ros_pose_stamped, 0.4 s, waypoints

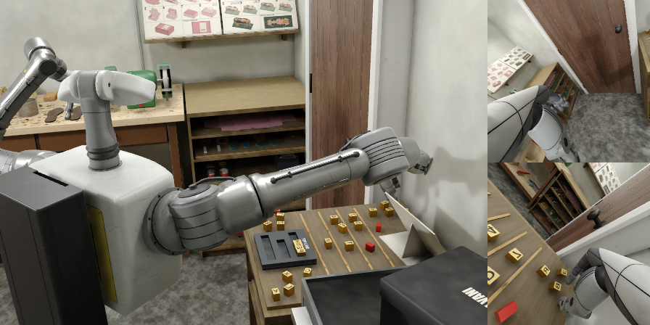R 826 -286 77, 21 -23 -95, 71 70 -1, 14, tips 15 29 134, 17 72 135, 7 47 80, -11 43 71. L 381 557 338, 0 0 -100, -100 0 0, 104, tips 9 10 133, 25 -112 135, 6 -113 135, -11 -113 131. Camera -527 -881 823, 70 60 -39, 64 -77 -5
right_pose: {position: {x: 0.8259, y: -0.2858, z: 0.0772}, orientation: {x: 0.382, y: 0.911, z: -0.064, w: 0.143}}
right_gripper: {position: 0.0140}
right_thumb: {thumb_x: 0.0151, thumb_y: 0.0292, thumb_z: 0.1338}
right_index: {index_x: 0.0167, index_y: 0.0722, index_z: 0.1354}
right_middle: {middle_x: 0.0067, middle_y: 0.0465, middle_z: 0.0798}
right_ring: {ring_x: -0.0110, ring_y: 0.0434, ring_z: 0.0714}
left_pose: {position: {x: 0.3806, y: 0.5572, z: 0.3379}, orientation: {x: 0.707, y: -0.707, z: 0.000, w: 0.001}}
left_gripper: {position: 0.1037}
left_thumb: {thumb_x: 0.0088, thumb_y: 0.0099, thumb_z: 0.1331}
left_index: {index_x: 0.0249, index_y: -0.1125, index_z: 0.1348}
left_middle: {middle_x: 0.0065, middle_y: -0.1126, middle_z: 0.1353}
left_ring: {ring_x: -0.0114, ring_y: -0.1133, ring_z: 0.1313}

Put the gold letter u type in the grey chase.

right_pose: {position: {x: 0.8642, y: -0.3213, z: 0.0667}, orientation: {x: 0.484, y: 0.854, z: -0.092, w: 0.165}}
right_gripper: {position: 0.0141}
right_thumb: {thumb_x: 0.0152, thumb_y: 0.0289, thumb_z: 0.1338}
right_index: {index_x: 0.0165, index_y: 0.0719, index_z: 0.1354}
right_middle: {middle_x: 0.0065, middle_y: 0.0469, middle_z: 0.0795}
right_ring: {ring_x: -0.0110, ring_y: 0.0434, ring_z: 0.0715}
left_pose: {position: {x: 0.3810, y: 0.5577, z: 0.3375}, orientation: {x: 0.707, y: -0.707, z: 0.000, w: 0.001}}
